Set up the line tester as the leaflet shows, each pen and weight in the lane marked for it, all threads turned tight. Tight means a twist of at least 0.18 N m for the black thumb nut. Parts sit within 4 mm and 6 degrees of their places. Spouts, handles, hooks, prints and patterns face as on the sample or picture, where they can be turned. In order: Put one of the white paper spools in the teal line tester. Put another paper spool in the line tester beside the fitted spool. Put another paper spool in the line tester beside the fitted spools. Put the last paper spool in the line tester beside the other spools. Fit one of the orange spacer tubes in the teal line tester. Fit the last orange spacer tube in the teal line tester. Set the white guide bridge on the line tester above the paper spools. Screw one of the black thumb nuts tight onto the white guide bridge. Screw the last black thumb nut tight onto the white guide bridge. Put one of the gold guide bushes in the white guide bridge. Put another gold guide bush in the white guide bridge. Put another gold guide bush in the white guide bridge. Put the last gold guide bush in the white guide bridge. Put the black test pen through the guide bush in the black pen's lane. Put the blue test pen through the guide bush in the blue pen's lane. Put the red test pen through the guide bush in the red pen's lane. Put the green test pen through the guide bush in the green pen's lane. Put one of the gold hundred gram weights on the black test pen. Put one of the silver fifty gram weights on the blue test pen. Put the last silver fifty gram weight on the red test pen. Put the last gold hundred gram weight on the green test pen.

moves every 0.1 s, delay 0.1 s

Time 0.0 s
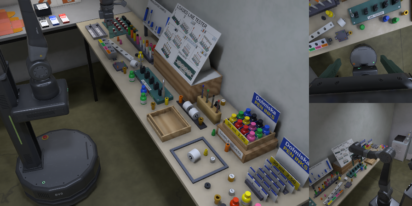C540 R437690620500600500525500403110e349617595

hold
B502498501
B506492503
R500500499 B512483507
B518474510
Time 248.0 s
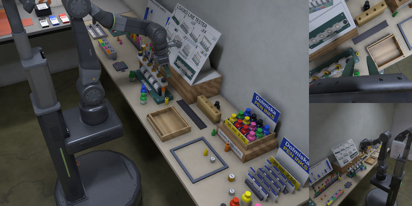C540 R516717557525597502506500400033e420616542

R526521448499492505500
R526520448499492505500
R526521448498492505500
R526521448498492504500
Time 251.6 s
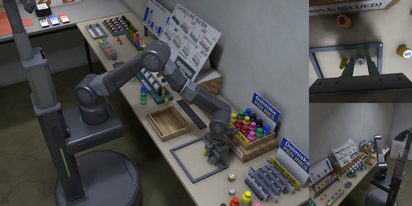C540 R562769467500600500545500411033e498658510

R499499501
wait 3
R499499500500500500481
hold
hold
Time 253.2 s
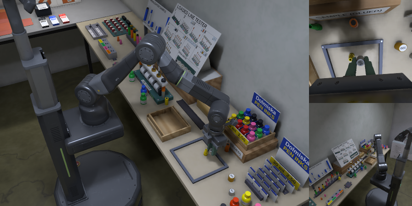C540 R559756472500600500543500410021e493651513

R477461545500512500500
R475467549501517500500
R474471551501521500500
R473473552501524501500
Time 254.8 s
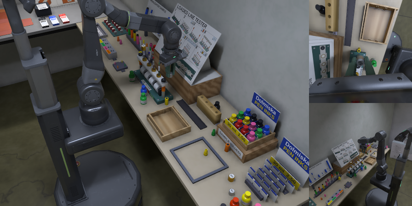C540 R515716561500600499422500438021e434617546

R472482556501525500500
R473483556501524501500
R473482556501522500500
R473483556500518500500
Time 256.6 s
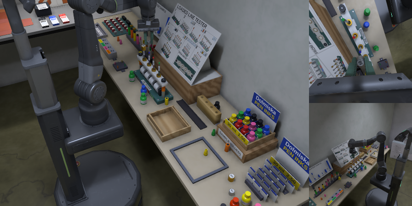C540 R489703613500600500401500488021e426617551

hold
R500509499
R500518498
R500523498500499501500
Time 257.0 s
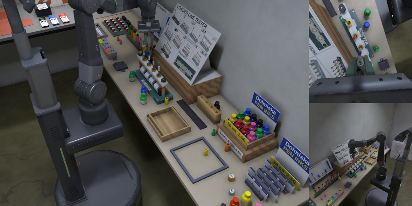C540 R489706613500600500401500488021e426617552

R500521499
R500516499
R500511499
R500509499
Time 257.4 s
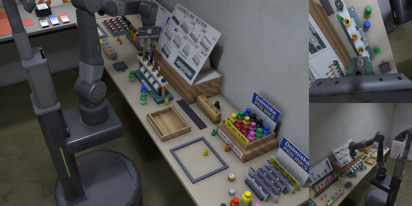C540 R489714612499600500401499487021e428617554

R499508500
R498507500
R497507501
hold
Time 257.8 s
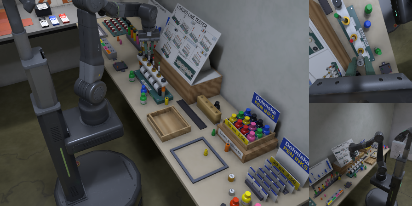C540 R489718612499600500401499487021e429618556

R499501500
hold
hold
R500500499500500500512
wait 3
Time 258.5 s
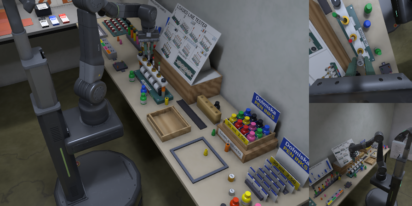C540 R489718613500600500401500487021e429618556

hold
hold
R499498500
R500490499
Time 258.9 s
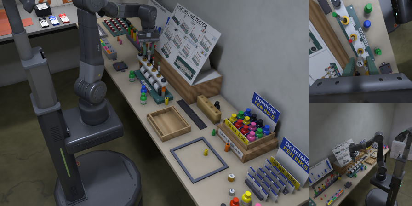C540 R489719613499600500401499487033e429618556

R501482497
R506475486
R511473474
R518480459500497500500
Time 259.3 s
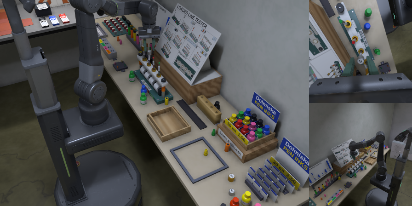C540 R491710609500600500401500487033e427617553

R522492448499494500500
R525502442499491500500
R525508442498488499500
R525512442498485499500
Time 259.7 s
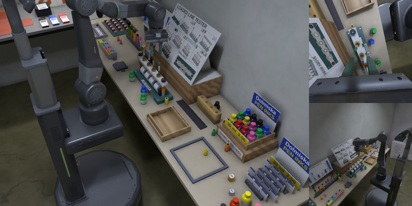C540 R500708587499600499403499477033e424616546

R525515443498482499500
R526516443497481499500
R526516443497480499500
R525516443497479498500
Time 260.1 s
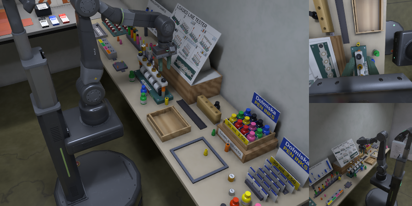C540 R511714563501600497412499453033e427617545

R525517443498478498500
R525517443498478498500
R526516443497479498500
R526516443497479497500
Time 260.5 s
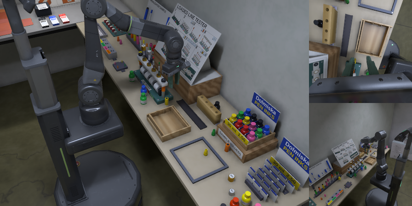C540 R522721538505600496431500428033e436618545

R526516444498479497500
R526516444498479498500
R526516444498479498500
R526517444498479497500
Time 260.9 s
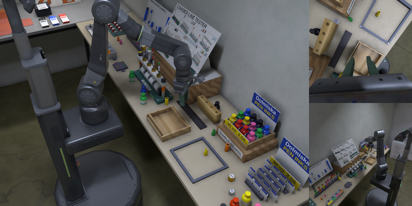C540 R533727514509600496456500410033e449621540

R526516444499479497500
R525516445499479497500
R525516445499479497500
R525516445499479497500
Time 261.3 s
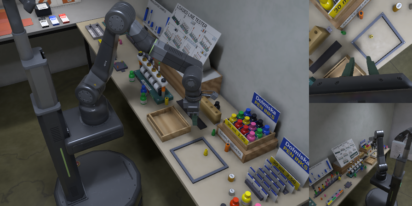C540 R544734490514599499486501401033e464627529

R525516445499479497500
R525515446500479497500
R524515446500480497500
R524515446500482498500
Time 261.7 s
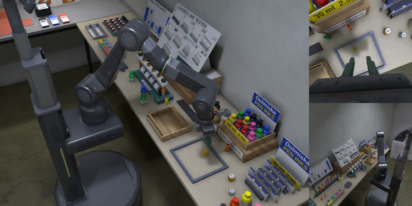C540 R555741467517598504517501401033e477637515

R524515446500483498500
R524515446500486498500
R523515446500490498500
R522516449500493498500
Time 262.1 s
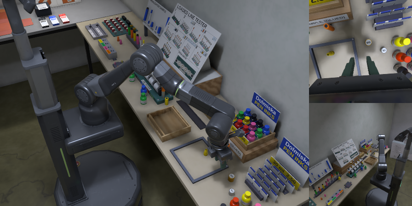C540 R566748443518598509539501408033e489655499

R520517454499495499500
R514517467
R508514481
R503506492500500499500
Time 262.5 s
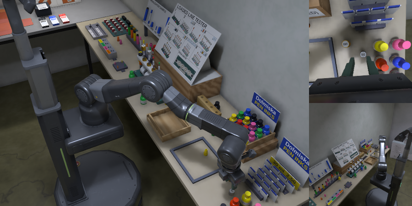C540 R573756426518598509544501410033e498676486

R501501498
hold
hold
hold
R498499501
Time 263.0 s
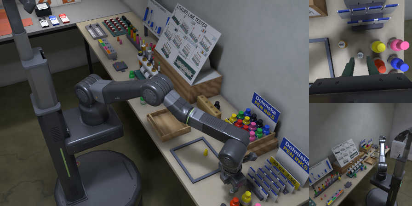C540 R574757424518598510544500410033e499680484

R498498502
hold
hold
hold
R501506501
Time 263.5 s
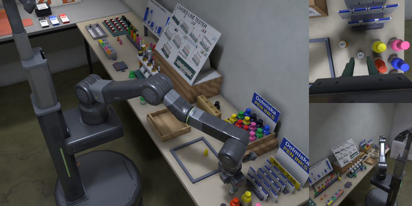C540 R574757425518598510544500410033e499680484

R502514502
R503521502
R502523502
R500520501
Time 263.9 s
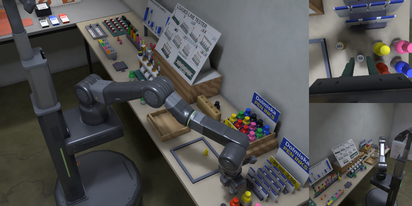C540 R575764425518598510544501410033e500682484

R499514501499499499500
R499506501
hold
hold
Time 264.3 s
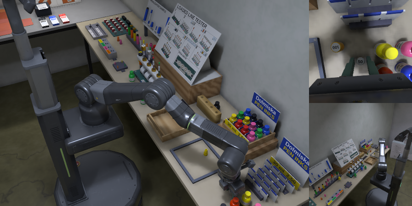C540 R575769425519598509545499411033e501685484

R499499500
hold
R499499500500500500482
hold
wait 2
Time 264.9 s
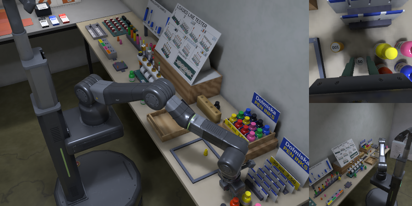C540 R575769425519598509545500411033e501685483

hold
hold
R498498502
R497492505
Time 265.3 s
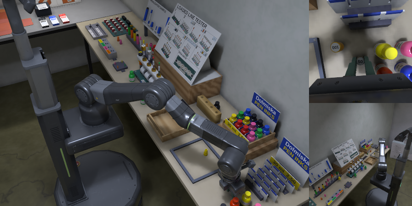C540 R575769425519598509545500411021e501685483

R494484511
R488477524
R482474538
R478475548
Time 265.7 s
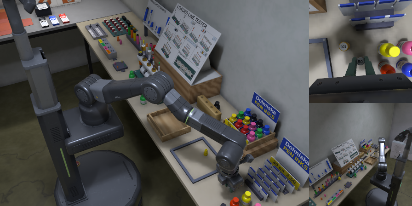C540 R573764430519598509545499411021e499676487

R476478552
R475479553
R475479553
R474479553501499501500
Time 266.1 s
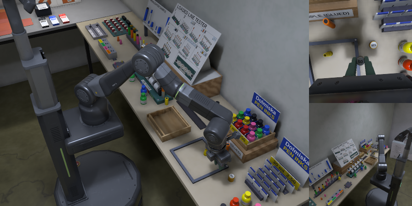C540 R565755449519598509545499411021e489653501

R474479553
R475479554501499500500
R475479554
R475479553
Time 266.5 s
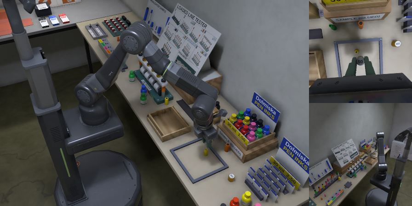C540 R553746475519598509546500411021e478638515

R475479553500499500500
R475479554
R475479553
R475479553501499501500
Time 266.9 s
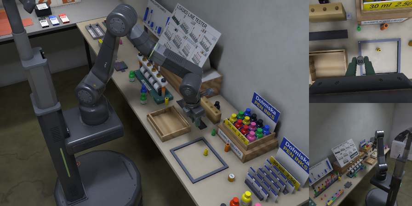C540 R542737498519598509547499412021e463627528

R475479553
R475480554
R475480554500499500500
R475479553
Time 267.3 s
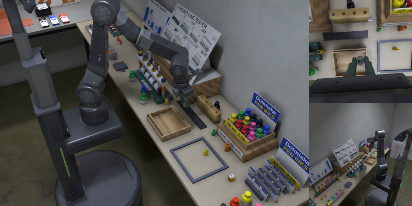C540 R532728520518598510547500412021e447620538

R475479553501499500500
R476479553501499500500
R476479554
R476480554
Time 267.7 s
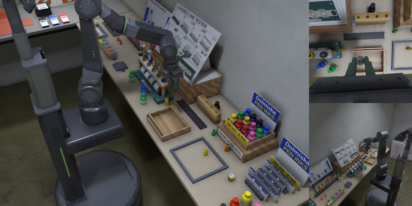C540 R523721540519598510548500413021e430617543

R476480554501499500500
R476480553
R476479554
R476479554500499501500
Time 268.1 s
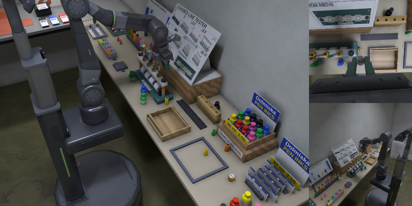C540 R511711566519598510549500413021e418616541

R477480554
R478483551
R480486547
R485494536
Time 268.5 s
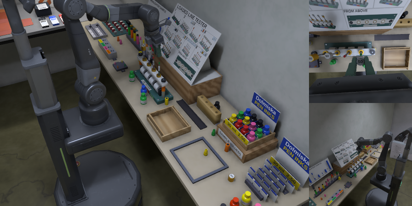C540 R501703588518598510550499413021e415616538

R491501523
R497503511
R499501503
hold
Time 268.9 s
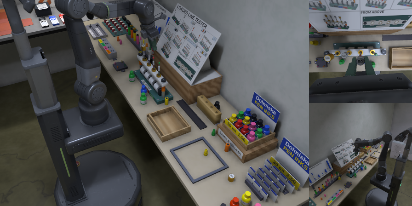C540 R496703599518598510550500413021e417616539

hold
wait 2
R501500499
hold
R501500499
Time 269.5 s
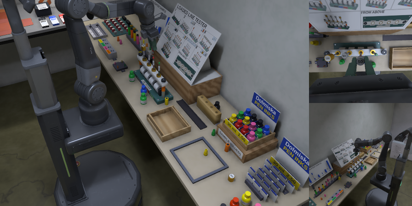C540 R496703599518598510550500413021e417616539

hold
R500500500
hold
R499505500500498500500
R498513500501495500500
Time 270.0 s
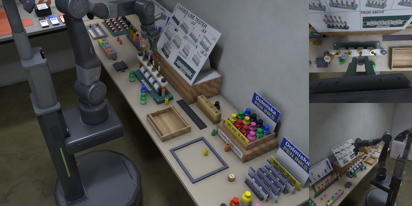C540 R496703599518598510550500414021e417616539

R498520500501494499500
R499523499500496499500
R499520500
R500514500
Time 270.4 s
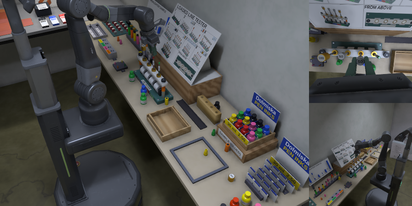C540 R496712599518598512556500417021e418616541

R500510500
R500509499
R500509500
R500508500
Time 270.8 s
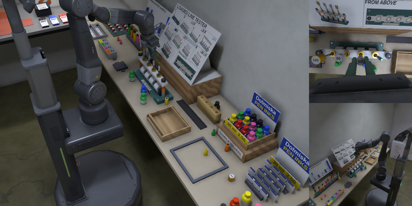C540 R496716599518598512556500417021e420616543

R500506500
hold
R500500500
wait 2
R500500500500500500516
hold
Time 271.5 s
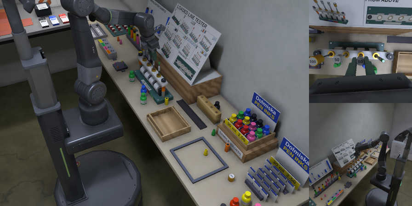C540 R496718599518598512556500417021e421616544

hold
hold
R500495499
R500486499
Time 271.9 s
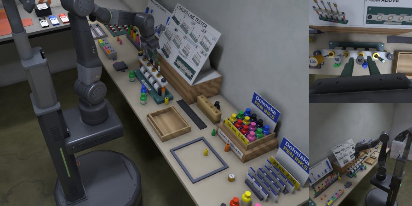C540 R496718599518598512556500417037e421616544

R504479494501500500500
R509478483
R516485469
R523496456
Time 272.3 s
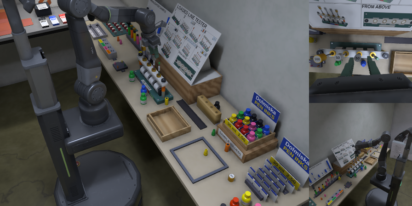C540 R497712598518598513556501417037e418616541

R528505448499501501500
R529511446
R529515446498501501500
R528516446498502502500
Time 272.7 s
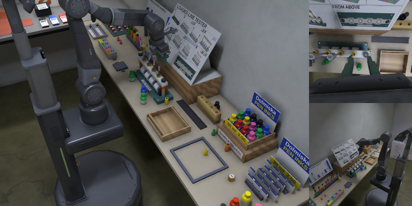C540 R509712576517598513555501417037e419616541

R528517446498502502500
R528517446498502502500
R528517446497502502500
R528517445497501502500
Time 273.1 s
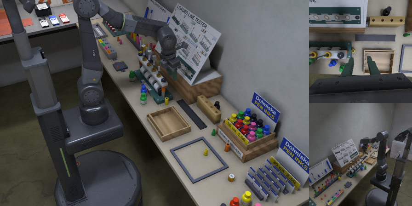C540 R521719553514598510553501415037e431617544

R528517445498501502500
R528517446498502502500
R528517446497502502500
R528517446497502502500
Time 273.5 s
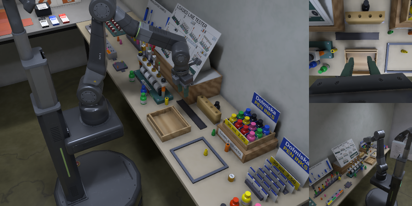C540 R533726529511599508552501414037e448620541

R528516446498502502500
R527516447498502502500
R527516447498502502500
R527516447498501502500
